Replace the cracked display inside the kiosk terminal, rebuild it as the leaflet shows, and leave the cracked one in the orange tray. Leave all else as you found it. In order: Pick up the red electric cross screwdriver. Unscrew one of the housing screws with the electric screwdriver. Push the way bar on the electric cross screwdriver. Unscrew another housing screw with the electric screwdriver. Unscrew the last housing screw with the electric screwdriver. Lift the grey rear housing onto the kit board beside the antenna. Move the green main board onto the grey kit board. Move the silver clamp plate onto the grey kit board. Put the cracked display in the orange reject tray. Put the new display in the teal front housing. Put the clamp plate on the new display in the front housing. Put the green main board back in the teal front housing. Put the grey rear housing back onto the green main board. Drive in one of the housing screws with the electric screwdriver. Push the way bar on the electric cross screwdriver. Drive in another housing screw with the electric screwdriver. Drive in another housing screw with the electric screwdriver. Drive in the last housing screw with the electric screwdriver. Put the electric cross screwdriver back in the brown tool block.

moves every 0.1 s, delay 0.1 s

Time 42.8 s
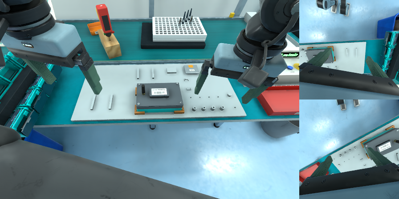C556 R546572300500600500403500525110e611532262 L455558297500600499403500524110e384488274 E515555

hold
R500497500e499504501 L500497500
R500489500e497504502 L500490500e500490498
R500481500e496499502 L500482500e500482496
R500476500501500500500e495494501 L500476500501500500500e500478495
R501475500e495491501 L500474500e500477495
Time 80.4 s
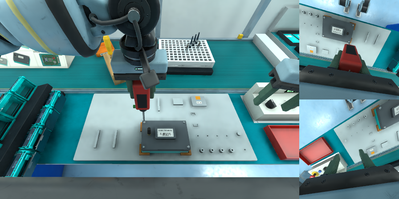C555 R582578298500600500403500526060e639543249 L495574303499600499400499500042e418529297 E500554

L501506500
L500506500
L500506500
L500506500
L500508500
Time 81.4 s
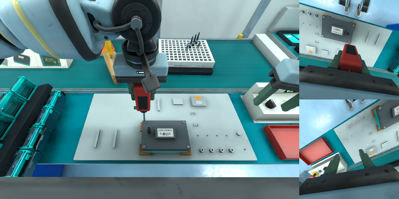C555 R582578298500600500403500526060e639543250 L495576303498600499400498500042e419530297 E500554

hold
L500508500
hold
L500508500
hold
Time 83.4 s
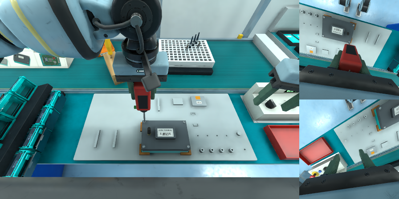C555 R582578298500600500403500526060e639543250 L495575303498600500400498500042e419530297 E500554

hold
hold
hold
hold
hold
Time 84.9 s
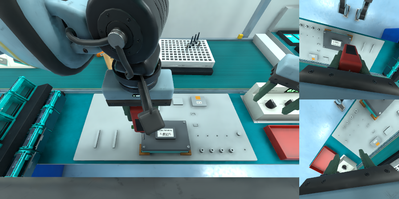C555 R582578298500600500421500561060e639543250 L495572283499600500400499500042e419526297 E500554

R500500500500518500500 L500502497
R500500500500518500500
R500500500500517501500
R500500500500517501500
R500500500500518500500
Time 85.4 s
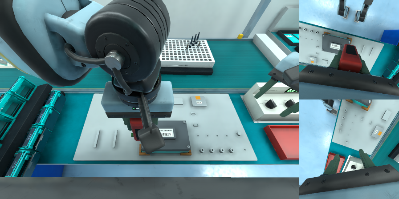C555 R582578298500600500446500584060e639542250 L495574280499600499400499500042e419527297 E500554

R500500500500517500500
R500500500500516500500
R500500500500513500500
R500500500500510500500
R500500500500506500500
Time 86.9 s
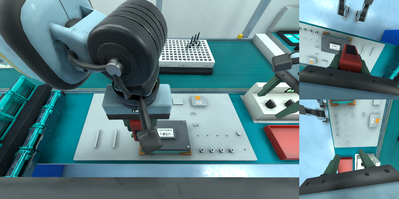C555 R582578298500600500480500598060e639543250 L494576280499600499400499500042e419528297 E500554

L499507500
hold
hold
L500506500
hold
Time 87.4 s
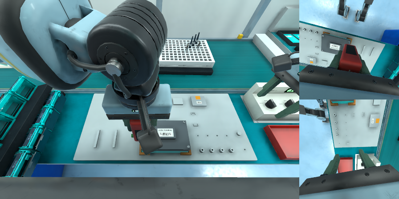C555 R582578298500600500480500598060e639543250 L494576280499600499400499500042e419528297 E500554

hold
L499507500
hold
hold
L500507500
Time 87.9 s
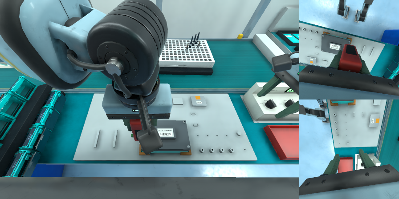C555 R582578298500600500480500598060e639543250 L494576280499600499400499500042e419528297 E500554

hold
L499507500
L499507500
hold
hold
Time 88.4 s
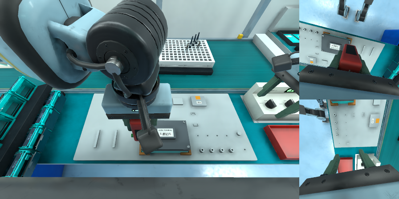C555 R582578298500600500480500598060e639543250 L494576280499600499400499500042e419528297 E500554

L500507500
hold
L499507500
hold
L499507500
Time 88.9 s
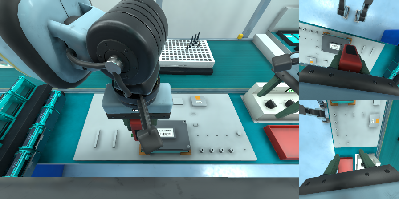C555 R582578298500600500480500598060e639543250 L494575280499600500400499500042e419528297 E500554

hold
L500507500
hold
hold
L499507500
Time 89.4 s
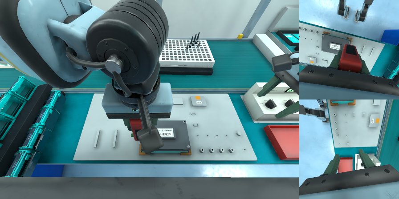C555 R582578298500600500480500598060e639543250 L494575280499600500400499500042e419528297 E500554

hold
hold
hold
L499506500
hold
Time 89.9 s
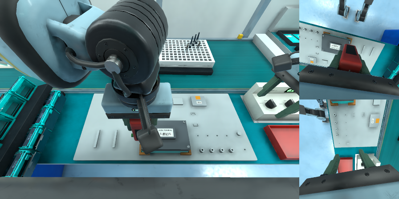C555 R582578298500600500480500598060e639543250 L494575280499600500400499500042e419528297 E500554

hold
R500500500500503500500 L500498500
R500500500500507500500 L501490500
R500500500500511500500 L511486500
R500500500500512500500 L522488499
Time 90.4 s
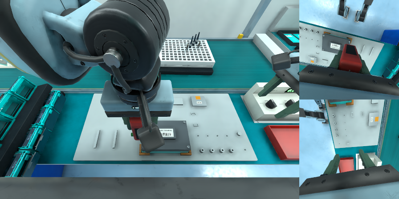C555 R582578298500600500487500599060e639543249 L495573280499600499400499500042e419527297 E500554

R501500500500510500500 L534493499
R501500500500508500500e501495498 L542497500
L546499500
L546499500
L544500500
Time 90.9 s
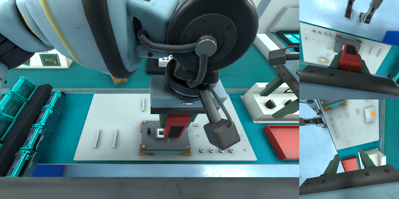C555 R582578298500600500501500600060e639542249 L513571280498600499400498500042e439524298 E500554

L541501500
L530506500
L517510500
L507507500
L502502500
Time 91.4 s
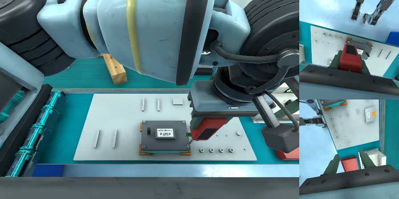C555 R582578298500600500501500600060e639542250 L532574280498600499400498500042e456525296 E500554

hold
hold
hold
R500501500500501500500
hold
hold
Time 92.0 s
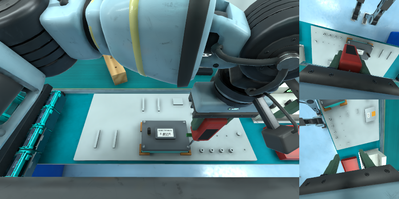C555 R582578298500600500502500600060e639542249 L532574280499600499400499500042e457526296 E500554

hold
L500501500
L500504500
L500506500
L500506500
L500505500
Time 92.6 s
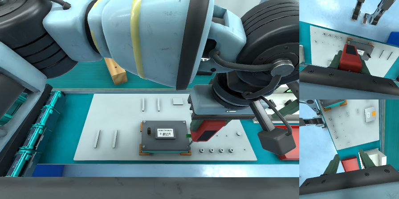C555 R582578298500600500502500600060e639542249 L532576280499600500400499500042e457527296 E500554

L500507500
R500500500
L500508500
hold
hold
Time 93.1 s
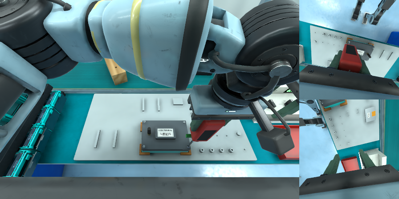C555 R582578298500600500502500600060e639542250 L532577280499600500400499500042e457527296 E500554

L500507500
R500500501
hold
hold
hold
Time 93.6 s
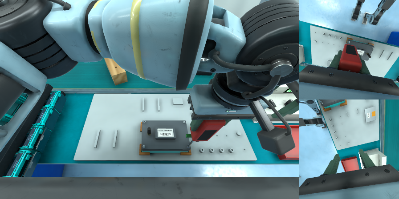C555 R582578298500600500502500600060e639542250 L532576280499600500400499500042e457527296 E500554

hold
hold
L500507500
hold
hold
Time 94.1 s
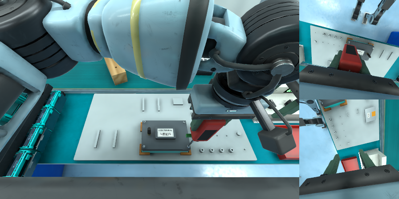C555 R582578298500600500502500600060e639542250 L532576280499600500400499500042e457527296 E500554

hold
hold
hold
hold
L500507500
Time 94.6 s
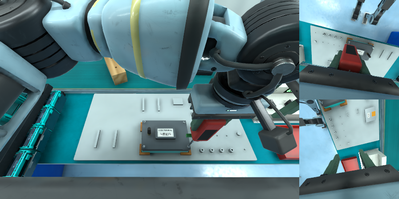C555 R582578298500600500502500600060e639542250 L532576280499600500400499500042e457527296 E500554

hold
hold
hold
hold
hold
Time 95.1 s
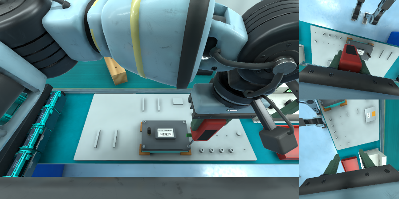C555 R582578298500600500502500600060e639542250 L532576280499600500400499500042e457526296 E500554

hold
hold
hold
hold
hold
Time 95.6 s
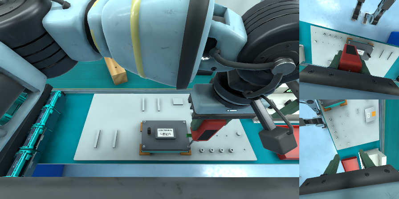C555 R582578298500600500502500600060e639542250 L532576280499600500400499500042e457527296 E500554

hold
hold
hold
L500498500
L499490502
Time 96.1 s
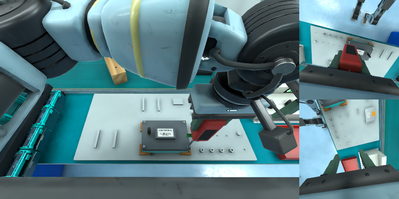C555 R582578298500600500502500600060e639542250 L532576280499600500400499500042e457527296 E500554

L500486514
L500488528
L500493541
L499499547
L499506538
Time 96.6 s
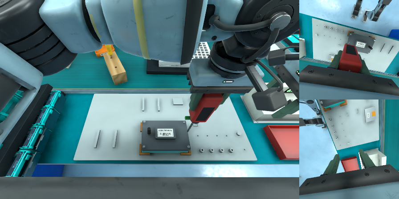C555 R582578298500600500502500600060e639542250 L532571294498600499400498500042e456525296 E500554

L500511525
L501508511
L500502503
hold
hold
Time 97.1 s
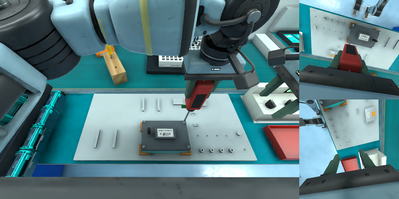C555 R582578298500600500502500600060e639542250 L532574303499600499400499500042e456528296 E500554

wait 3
L500501499
L501504499
L501506499
L500506499
L500506500
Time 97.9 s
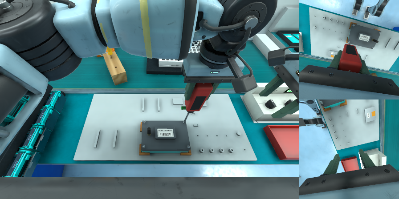C555 R582578298500600500502500600060e639542250 L533576303499600499400499500042e456529297 E500554

L500507500
hold
L500507500
hold
L499508500
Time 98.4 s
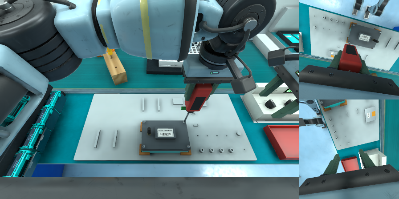C555 R582578298500600500502500600060e639542250 L533577303499600500400499500042e456529297 E500554

hold
L500508500
hold
L500508500
hold
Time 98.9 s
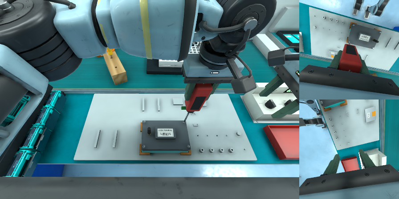C555 R582578298500600500502500600060e639542250 L533576303499600500400499500042e456529297 E500554

L500507500
hold
L500508500
hold
hold
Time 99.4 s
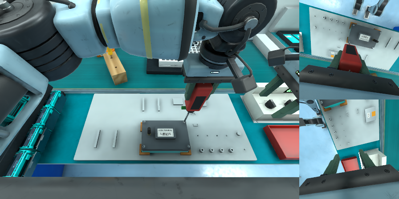C555 R582578298500600500502500600060e639542250 L533576303499600500400499500042e456529297 E500554

L500508500
hold
L500508500
hold
L500507500
